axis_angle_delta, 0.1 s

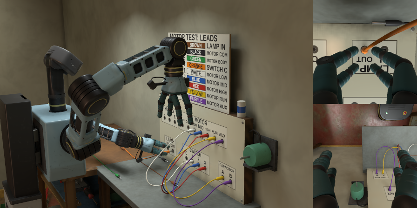R 320 -420 383, 0 0 -100, 0 100 0, 112, tips 19 -66 131, 19 66 131, -19 66 131, -19 -66 131. L 572 125 83, 93 0 -38, 0 100 0, 22, tips 18 19 130, 19 -19 131, -19 -19 131, -19 18 131. Base. Camera -314 -1515 691, 45 87 -20, 88 -47 -3

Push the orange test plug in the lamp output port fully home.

right position: 0.0 0.0 0.0; index: 0.0 0.0 0.0; middle: 0.0 0.0 0.0; ring: 0.0 0.0 0.0
left position: -0.1 0.0 0.0; rotation: -0.05 -1.00 0.00 2.0; gripper: 1.7; thumb: 0.0 -0.4 0.0; index: 0.0 0.4 0.0; middle: 0.0 0.4 0.0; ring: 0.0 -0.4 0.0
base: 0.0 0.0 0.0
